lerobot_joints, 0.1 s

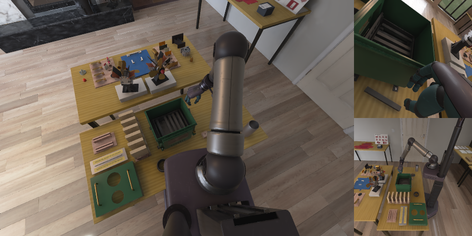R joints 13 64 -6 84 -130 -57 36, 524 -32 176, -1 -1 -100, -1 100 -1, 20, tips 14 29 125, 23 65 125, 6 65 125, -10 40 66, -21 39 59. Torso joints 835. Base. Camera 7 145 981, 46 -7 -88, -14 -99 0
{"j1.pos": 12.6, "j2.pos": 64.3, "j3.pos": -5.8, "j4.pos": 83.9, "j5.pos": -130.0, "j6.pos": -56.5, "j7.pos": 36.2, "grip.pos": 21, "thumb_x.pos": 14.5, "thumb_y.pos": 29.4, "thumb_z.pos": 124.6, "index_x.pos": 23.4, "index_y.pos": 64.8, "index_z.pos": 125.2, "middle_x.pos": 6.3, "middle_y.pos": 64.9, "middle_z.pos": 125.4, "ring_x.pos": -10.0, "ring_y.pos": 40.1, "ring_z.pos": 66.1, "little_x.pos": -21.5, "little_y.pos": 38.8, "little_z.pos": 59.4, "t1.pos": 834.6, "forward.pos": 0.0, "left.pos": 0.0, "turn_left.pos": 0.0}

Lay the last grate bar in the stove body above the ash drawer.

{"j1.pos": 13.2, "j2.pos": 74.0, "j3.pos": -4.3, "j4.pos": 78.2, "j5.pos": -127.0, "j6.pos": -53.2, "j7.pos": 32.8, "grip.pos": 21, "thumb_x.pos": 14.7, "thumb_y.pos": 29.9, "thumb_z.pos": 124.6, "index_x.pos": 23.4, "index_y.pos": 64.8, "index_z.pos": 125.1, "middle_x.pos": 6.3, "middle_y.pos": 65.0, "middle_z.pos": 125.4, "ring_x.pos": -10.0, "ring_y.pos": 40.1, "ring_z.pos": 65.6, "little_x.pos": -20.7, "little_y.pos": 39.0, "little_z.pos": 58.9, "t1.pos": 834.5, "forward.pos": 0.0, "left.pos": -0.1, "turn_left.pos": 0.0}
